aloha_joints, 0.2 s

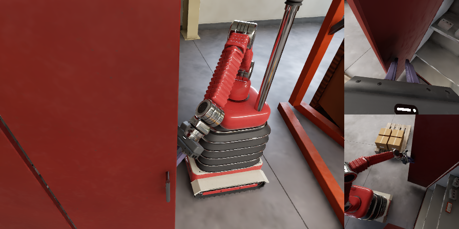R joints -54 36 81 -49 30 -113, 580 600 992, 68 29 -68, 39 -92 0, 25. Camera 630 1076 1685, -13 -74 -66, -98 18 0
[-0.947, 0.622, 1.407, -0.859, 0.529, -1.965, 0.20]

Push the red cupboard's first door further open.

[-0.977, 0.701, 1.278, -0.839, 0.583, -1.974, 0.20]
